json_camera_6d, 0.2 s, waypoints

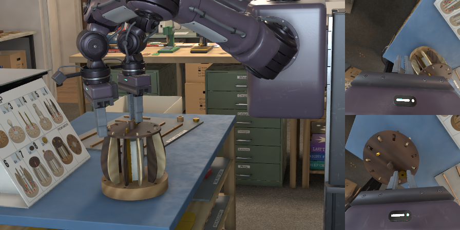R -101 5 1589, 3 97 23, -51 -18 84, 23. L -167 38 1364, 7 95 29, -33 -25 91, 8. Base. Camera 574, -4 -97 -24
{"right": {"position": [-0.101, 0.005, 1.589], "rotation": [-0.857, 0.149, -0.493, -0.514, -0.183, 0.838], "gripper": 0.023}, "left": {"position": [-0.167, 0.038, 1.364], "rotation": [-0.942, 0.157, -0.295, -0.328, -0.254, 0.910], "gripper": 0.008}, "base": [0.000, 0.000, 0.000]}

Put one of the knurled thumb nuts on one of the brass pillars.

{"right": {"position": [-0.101, 0.005, 1.590], "rotation": [-0.997, 0.048, -0.056, -0.066, -0.233, 0.970], "gripper": 0.017}, "left": {"position": [-0.167, 0.037, 1.364], "rotation": [-0.942, 0.156, -0.295, -0.327, -0.253, 0.910], "gripper": 0.009}, "base": [0.000, 0.000, 0.000]}
